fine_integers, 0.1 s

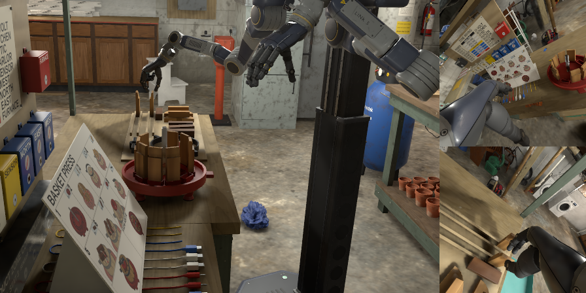R 347 -703 136, 0 1 -100, 94 -34 -1, 19, tips 15 30 125, 24 63 126, 7 63 126, -10 40 66, -21 39 60. L 371 298 384, 0 0 -100, -100 0 0, 96, tips 15 12 123, 21 -106 124, 4 -106 125, -13 -107 122, -28 -104 102. Base. Camera 991 1280 621, -42 -84 -34, -90 43 4
34687,-70264,13611,-25633,-18010,-19,1859,1476,2964,12467,2376,6299,12606,678,6347,12592,-968,3980,6630,-2131,3870,5960,37057,29847,38422,-22164,22261,-61,9600,1511,1200,12309,2107,-10567,12423,400,-10620,12530,-1251,-10690,12154,-2811,-10438,10221,0,0,0

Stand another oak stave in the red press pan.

34725,-70325,12051,-25646,-18022,0,882,1476,3504,12415,2373,5613,12550,677,5762,12537,-969,3983,6644,-2111,3870,5962,37071,29832,38420,-22165,22263,-64,9600,1511,1199,12309,2107,-10566,12423,400,-10620,12530,-1251,-10690,12154,-2810,-10438,10221,-14,-15,-1
